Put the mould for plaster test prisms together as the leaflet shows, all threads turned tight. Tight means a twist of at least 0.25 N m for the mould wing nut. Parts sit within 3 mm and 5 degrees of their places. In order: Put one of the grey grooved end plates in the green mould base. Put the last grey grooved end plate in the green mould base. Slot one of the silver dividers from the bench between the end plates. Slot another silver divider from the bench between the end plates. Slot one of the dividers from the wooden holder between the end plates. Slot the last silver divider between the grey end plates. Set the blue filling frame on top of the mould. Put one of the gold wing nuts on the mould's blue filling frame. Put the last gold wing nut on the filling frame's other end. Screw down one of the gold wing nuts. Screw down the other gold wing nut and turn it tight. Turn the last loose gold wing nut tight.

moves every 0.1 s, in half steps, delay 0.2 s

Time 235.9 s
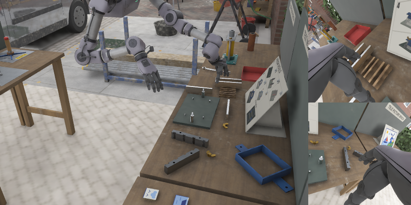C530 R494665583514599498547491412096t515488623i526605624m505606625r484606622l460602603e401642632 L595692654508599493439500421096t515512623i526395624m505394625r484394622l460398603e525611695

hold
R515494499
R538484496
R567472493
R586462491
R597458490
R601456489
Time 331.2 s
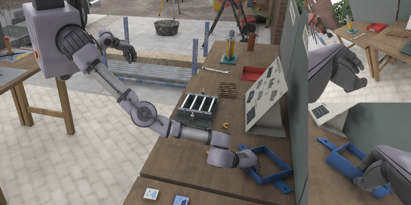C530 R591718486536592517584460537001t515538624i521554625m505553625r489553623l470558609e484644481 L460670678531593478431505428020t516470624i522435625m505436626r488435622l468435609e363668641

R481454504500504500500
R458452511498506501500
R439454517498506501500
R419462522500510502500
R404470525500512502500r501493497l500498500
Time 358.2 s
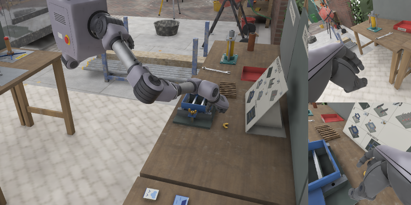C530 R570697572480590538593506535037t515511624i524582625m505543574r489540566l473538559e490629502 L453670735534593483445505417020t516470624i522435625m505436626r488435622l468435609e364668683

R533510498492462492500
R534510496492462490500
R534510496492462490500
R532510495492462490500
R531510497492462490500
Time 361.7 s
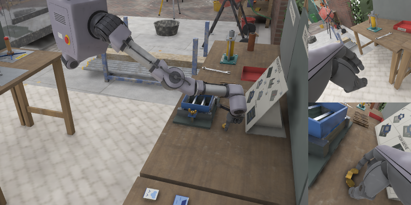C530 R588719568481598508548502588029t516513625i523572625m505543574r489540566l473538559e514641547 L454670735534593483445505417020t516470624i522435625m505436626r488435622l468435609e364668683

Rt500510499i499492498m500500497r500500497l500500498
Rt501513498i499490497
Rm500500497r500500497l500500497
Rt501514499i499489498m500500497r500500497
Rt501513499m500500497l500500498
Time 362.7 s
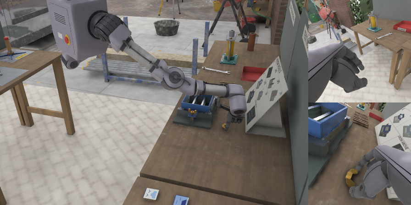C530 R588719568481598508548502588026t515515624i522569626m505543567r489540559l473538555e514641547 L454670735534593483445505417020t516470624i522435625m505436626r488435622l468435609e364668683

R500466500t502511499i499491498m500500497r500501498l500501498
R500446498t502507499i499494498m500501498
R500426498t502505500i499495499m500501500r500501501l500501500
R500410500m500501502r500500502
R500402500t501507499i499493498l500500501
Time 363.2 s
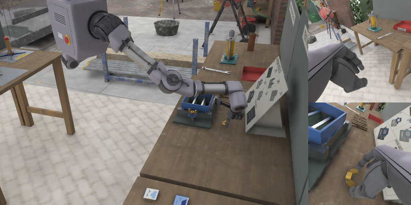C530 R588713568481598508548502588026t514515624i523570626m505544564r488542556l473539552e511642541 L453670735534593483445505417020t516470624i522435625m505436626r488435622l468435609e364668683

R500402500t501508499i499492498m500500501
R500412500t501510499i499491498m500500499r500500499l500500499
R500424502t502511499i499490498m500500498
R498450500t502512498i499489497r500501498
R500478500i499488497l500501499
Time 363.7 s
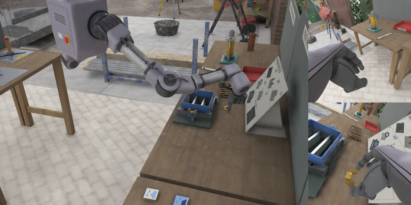C530 R588690568481598508548502588027t515515624i523570625m505544565r488542558l472539553e508636527 L453670735534593483445505417020t516470624i522435625m505436626r488435622l468435609e364668683

hold
hold
hold
B501503498
B505509494
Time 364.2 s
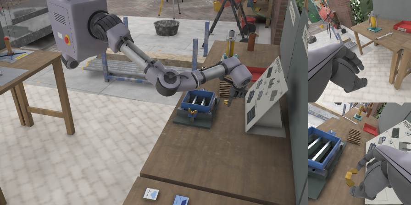C530 R588683568481598509548501588026t515516624i523570625m505545563r488543556l472540551e509634524 L453670735534593483445505417020t516470624i522435625m505436626r488435622l468435609e364668683

B510519487
B515529481
B519538475
Rt502510499i499490498m500501499 B523546469
Rt502506500i499494499 B527552465
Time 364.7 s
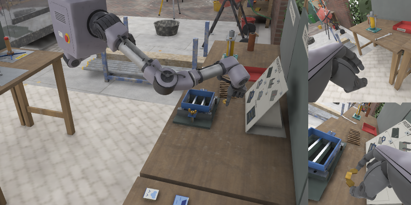C530 R585683570481598509550501586026t515516624i523570625m505545563r488543556l472540551e505634529 L456670741534593482442505419020t516470624i522435625m505436626r488435622l468435609e366668691

Rt502505500i500495499m500500501r500499501l500499501 B530557462
Rm500499503r500499502l500499502 B532561459
Rr500499503 B533563458
Rm500499502 B534564456
B533563458
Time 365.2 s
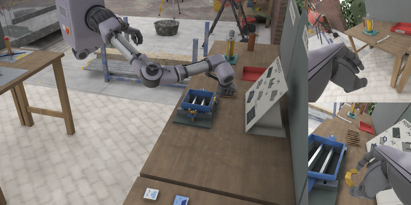C530 R575683578483598512561501579028t516515624i523570626m505545564r488542557l472540552e490634547 L468670764531593478432505427020t516470624i522435625m505436626r488435622l468435609e372668726

B532560460
B530556462
B526550466
B522543470
R499500498 B518535476
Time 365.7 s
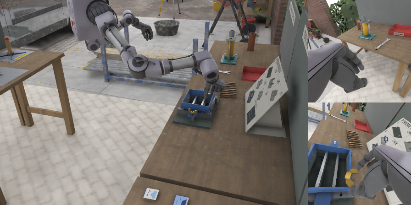C530 R565683589485598514572501569027t516515624i523570626m505544566r488542559l472539553e476634570 L487670789527593474422505437020t516470624i522435625m505436626r488435622l468435609e386668765

B514527481
B509518488
B504509495
Rt500506500m500500501l500499501
hold
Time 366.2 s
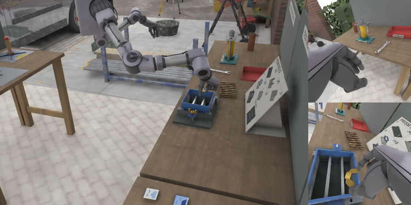C530 R560683595486598515577501563027t516515624i523570626m505544566r488542559l472539553e470634584 L498670800525593472417505444020t516470624i522435625m505436626r488435622l468435609e396668785

hold
hold
hold
R500500510493502494500
R501502521486504489500
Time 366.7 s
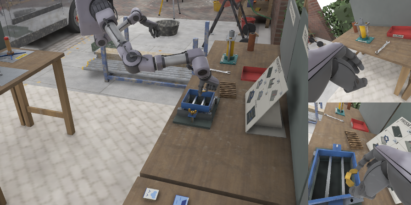C530 R560683595486598515577501563027t515515625i523570626m505544567r488542559l473538554e470634584 L498670800525593472417505444020t516470624i522435625m505436626r488435622l468435609e396668785

R501504533481504483500
R501504541478506479500
R502502546475506476500
R501504548475506474500
R503504548475506474500
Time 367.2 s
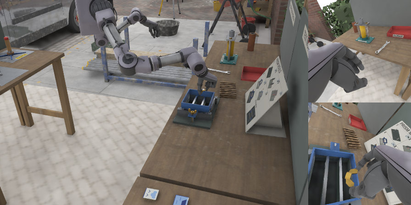C530 R560684600497600503580501561027t515515625i523570626m505544567r488542559l473538554e463636582 L498670800525593472417505444020t516470624i522435625m505436626r488435622l468435609e396668785

R503504550473508475500
R503506548472508477500t501506499
R503506548473508475500t501507499i499493499
R502506546473506475500t501509499i499492498m500500499r500500499l500501499
R504506546471506475500t501510499i499491498m500501498
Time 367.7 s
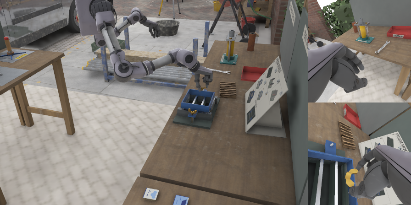C530 R562685612518596479583497556027t515515625i523570626m505544567r488542559l473538554e455650592 L498670800525593472417505444020t516470624i522435625m505436626r488435622l468435609e396668785

R504506546469508476500t501511499i499490498m500500497r500501498l500501498
R503506548471508477500t501512498i499489497m500501498r500501498l500501498
R504506546471508477500m500501498
R504506544471508477500t502510499i499490498
R504508544470508479500t502509499i499491498r500500499
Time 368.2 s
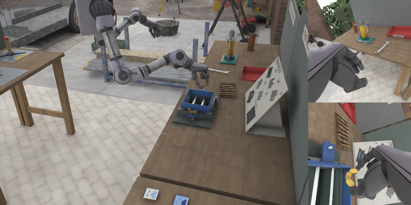C530 R563686623535583456585492552026t515516624i523570626m505544564r488543557l472540552e450667618 L498670801525593472417505444020t516470624i522435625m505436626r488435622l468435609e396668785

R504508546468508478500t502510499i499490498
R504506544468508478500t502511499i499489497
R506506545468506478500t501510499i499490497
R506508545470506479500t501509499i499491498
R506510545470506479500t501508499i499493498
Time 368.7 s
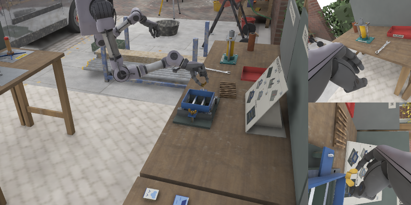C530 R565687634545560434587489548027t515515624i523570626m505545563r488543556l472540551e445673643 L498670800525593472417505444020t516470624i522435625m505436626r488435622l468435609e396668785

R505516540473506482500t502509499i499492498
R504524534477504484500t502511499i499490498
R503532523482502488500t502512499i499489498
R501534515488500491500t501511499i499490498
R501522504t501506499i499493498
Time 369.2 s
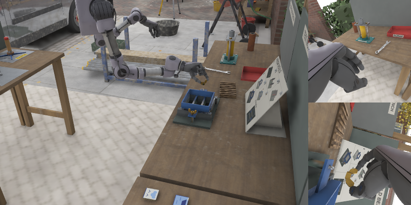C530 R566689644548535420587486547027t516515624i523570625m505545563r488543556l472540551e445673651 L498670800525593472417505444020t516470624i522435625m505436626r488435622l468435609e396668785

R502508500t501505500i500495499m500499501r500500502l500499501
Rm500499502r500499502
Rm500499503r500499503l500499502
hold
hold
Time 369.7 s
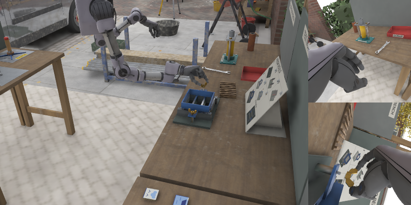C530 R567694646549528418587485547027t516515625i523570626m505545564r488543557l472539552e446672651 L498670800525593472417505444020t516470624i522435625m505436626r488435622l468435609e396668785

R500500498
hold
R500500498
hold
R500498500500502500500
hold
R500502500499500504500
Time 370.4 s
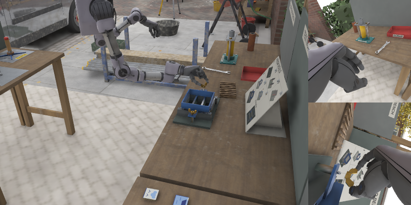C530 R567694646550528418587485547027t516515625i523570626m505544566r488542559l473539553e446672651 L498670800525593472417505444020t516470624i522435625m505436626r488435622l468435609e396668785

R502508500498500510500
R502510500497500512500
R501510502
R500512500
R498514500
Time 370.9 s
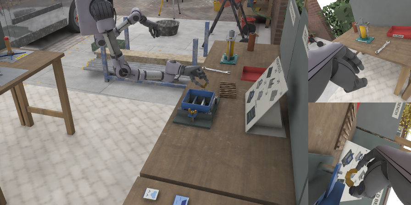C530 R567695646547530417588490547027t516515625i523570626m505544566r488542559l473539553e447672652 L498670800525593472417505444020t516470624i522435625m505436626r488435622l468435609e396668785

R500514500
R500514500
R500510500
hold
hold
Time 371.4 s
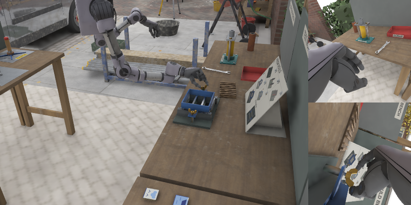C530 R567698646547530417588491547027t516515625i523570626m505544566r488542559l473539553e447672652 L498670800525593472417505444020t516470624i522435625m505436626r488435622l468435609e396668785

Rt500503500i500497500
Rt501500500i500499500
Rt500499500i500501500
hold
Rt500499500i500501500
Rt500498500i500501500
Rt500495500i500506500
Rt500494500i501510500m500499504r500499503l500499503
Rt500497500i501508500m500500506r500499505l500499504
Rt500500499m500500506r500499505l500499504
Rt500502500m500500504r500499504l500499503
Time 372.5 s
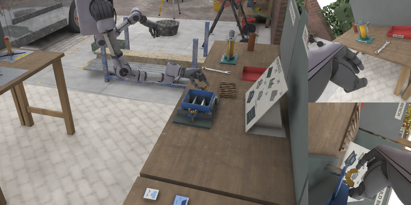C530 R567699646547530417588491547036t515510625i523577626m505544567r488542559l473539554e447672652 L498670800525593472417505444020t516470624i522435625m505436626r488435622l468435609e396668785

Rt500502500
R500494500m500500502l500500502
R500480500m500500501r500500501
R500466500
R500456500
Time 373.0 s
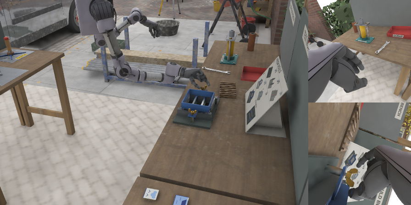C530 R567699646547530417588491547037t515510625i524581626m505543573r489540565l473537559e447672652 L498670800525593472417505444020t516470624i522435625m505436626r488435622l468435609e396668785

R500454500
R500456500
R500466500
hold
R500496500
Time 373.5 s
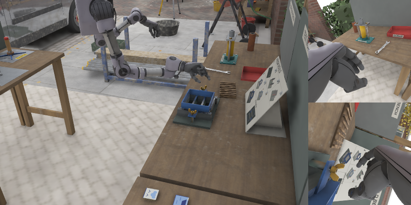C530 R567688646547530417588491547037t515511625i524581626m505544574r489540566l473538560e446672654 L498670800525593472417505444020t516470624i522435625m505436626r488435622l468435609e396668785

hold
hold
Rt504503500i500504500m500500501
Rt530519498i501515499m500499515r500499507l500500501
Rt551542486i504541488m500529545r500508533l500499513
Rt549563468i505548480m500581544r497550553l496523540
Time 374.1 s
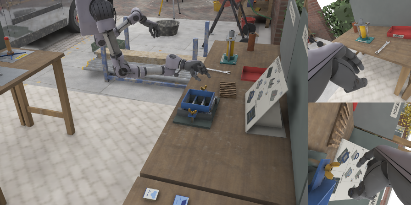C530 R567686646547530417588491547036t518512625i524584626m505543575r489540566l473538560e446672654 L498670800525593472417505444020t516470624i522435625m505436626r488435622l468435609e396668785

Rt519571455i504540477m500602515r492594532l487566537
Rt489556462i503522483m500579487r491596498l483582511
Rt482532479i501511490r494560477l487562487
Rt492509494i500501499m500508494
Rt497494506i497478518m500481511r500496503l499505495
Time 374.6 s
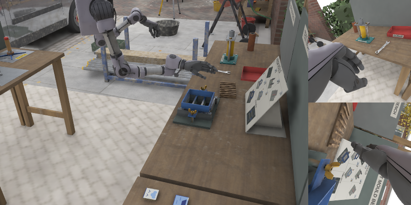C530 R567686646547530417588491547029t565597578i530639602m505644611r481634608l459607598e446672654 L498670800525593472417505444020t516470624i522435625m505436626r488435622l468435609e396668785

Rt494479512i494445529m500433516r505451521l504481513
Rt482466512i492422522m500403484r508409502l513439511
Rt471456503i493433508m500420458r507409463l516424485
Rt470461495i496460498m500461456r504446451l511442462
Rt480476494l504476462
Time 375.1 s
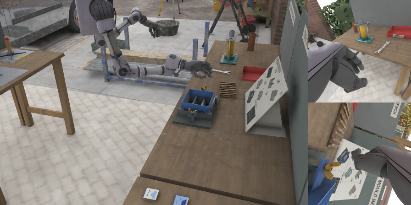C530 R567686646547530417588491547000t548578588i523577629m505563612r487572615l465579604e446672654 L498670800525593472417505444020t516470624i522435625m505436626r488435622l468435609e396668785

Rt491489496m500498493r500498490
Rt496497497m500500495r500500494l500499493
R500500498504500501500t497498498i500497499r500500495
R501500496511498505500i500496499
R501500494521498507500t499499499i500496499m500500499l500500499
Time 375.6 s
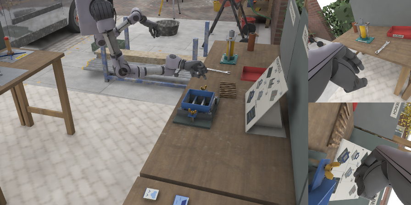C530 R567686646547530417588491547000t523546582i521552626m505543577r489540570l473538561e446672654 L498670800525593472417505444020t516470624i522435625m505436626r488435622l468435609e396668785

R502500492531500509500
R500502490535500510500
R502500490537498511500
R501502488537498511500
R502502490539500509500
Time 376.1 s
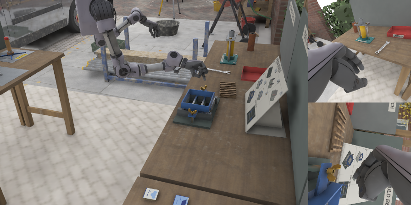C530 R567687644545551427588487545000t521544580i520547624m505543574r489540566l473538560e446672654 L498670800525593472417505444020t516470624i522435625m505436626r488435622l468435609e396668785

R502502490539500509500
R503502488539498509500
R501502488539498509500
R501504488537498509500
R501504488539498507500
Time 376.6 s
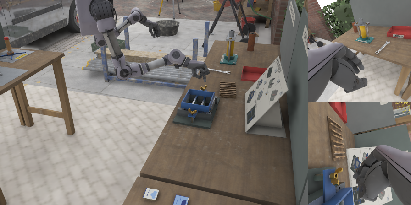C530 R567689642541576450589479541000t521544580i520547624m505543574r489540566l473538559e448672647 L498670800525593472417505444020t516470624i522435625m505436626r488435622l468435609e396668786

R501506486539498507500
R502504484539500507500
R503506486539500507500
R503504486540498505500
R501506486538498505500
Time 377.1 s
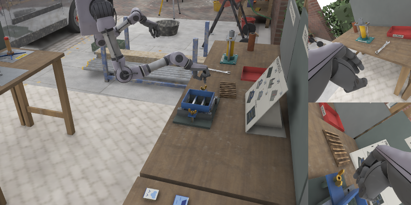C530 R567691640536591479590472533000t521544580i520547624m505543574r489540566l473538559e450671633 L498670800525593472417505444020t516470624i522435625m505436626r488435622l468435609e396668786

R501506488534498504500
R500504490528500502500
R501504494520500503500
hold
R500500500
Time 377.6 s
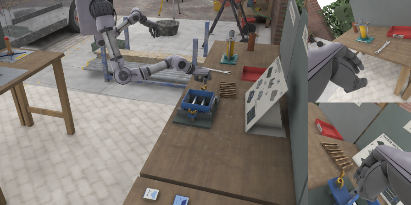C530 R568692638533594507591466525000t521544580i520547624m505543574r489540566l473538559e450667618 L498670800525593472417505444020t516470624i522435625m505436626r488435622l468435609e396668786

hold
hold
R500518500
R501534502500498498500
R499540504
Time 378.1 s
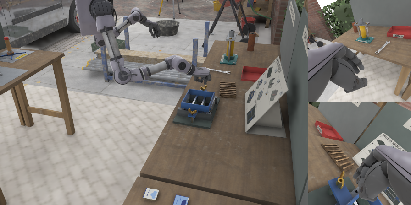C530 R568692638533594509591466524000t521544580i520547624m505543574r489540566l473538559e450666616 L498670800525593472417505444020t516470624i522435625m505436626r488435622l468435609e396668785

R500534502
R500526500
R498516500
R480508499
R462504504
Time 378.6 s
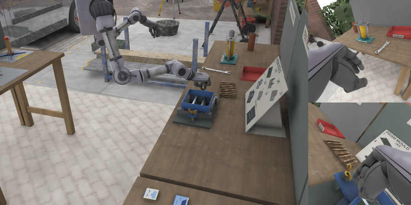C530 R568701638534594509590465525000t521544580i520547624m505543574r489540566l473538559e449667618 L498670800525593472417505444020t516470624i522435625m505436626r488435622l468435609e396668785

R460502522
R476500542
R500500553
R523500551
R544500531i500501500
